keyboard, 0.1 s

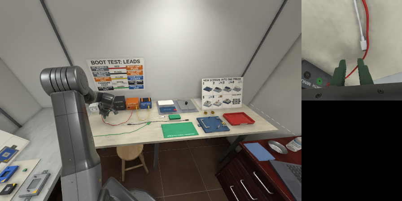R -382 618 608, -37 92 15, -38 0 -92, 23. Base. Camera 666, 0 60 80, 100 0 0

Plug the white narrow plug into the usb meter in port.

> a2 f7 w3 q2 x1
